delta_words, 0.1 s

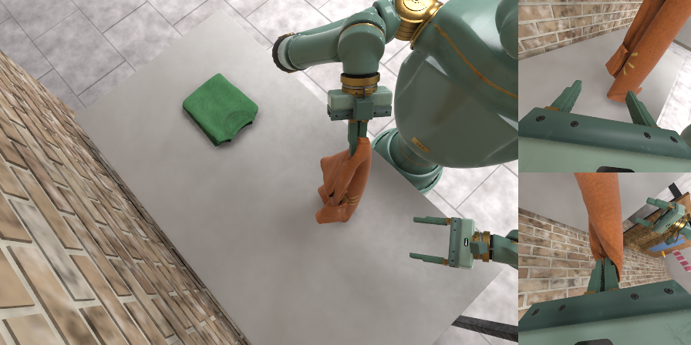R 155 674 254, 4 71 -71, 100 0 5, 3. L 338 906 104, -86 47 20, 22 -1 98, 80. Base. Camera 1979, -6 95 30, 100 6 0

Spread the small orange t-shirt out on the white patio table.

R right 2 up 1 away 2 ccw 6 open 2 L right 0 B500500500
